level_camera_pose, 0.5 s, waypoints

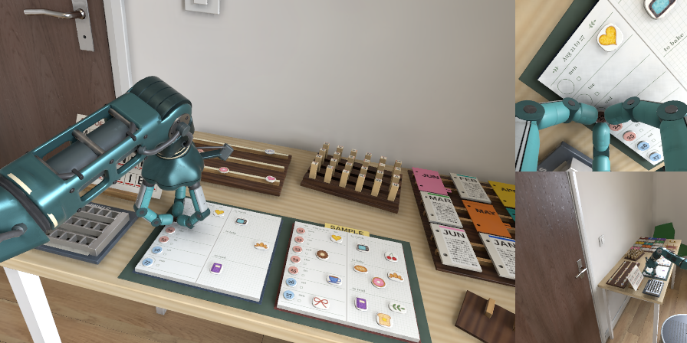R -109 398 475, 0 100 0, 0 0 -100, 10, tips 0 -13 136, 12 7 136, -12 7 136. Base. Camera 410, 4 51 86, 100 -8 0
R473599369500600500500500400010t500500500i500500500m500500500 B500500500

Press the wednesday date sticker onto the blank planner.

R473601369500600500501500400012t500498500i501501500m499501500
